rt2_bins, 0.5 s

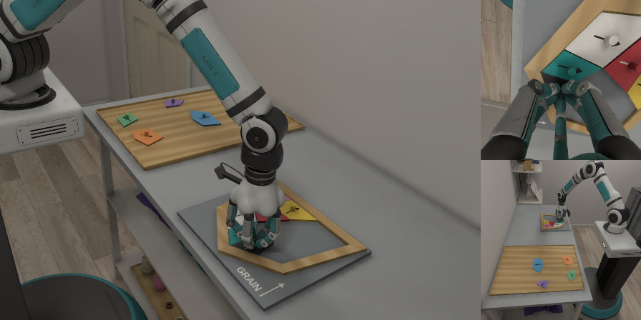R 377 -477 39, 0 0 -100, 79 -61 0, 14, tips 0 -15 146, 15 -4 147, 9 12 147, -9 12 146, -14 -5 147. Base. Camera -69 -1023 641, 51 70 -51, 83 -56 6

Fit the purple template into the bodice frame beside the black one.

0 139 168 175 128 128 136 214 128 127 128 128 128 128 129 129 128 128 128 129 127 128 128 128 128 128
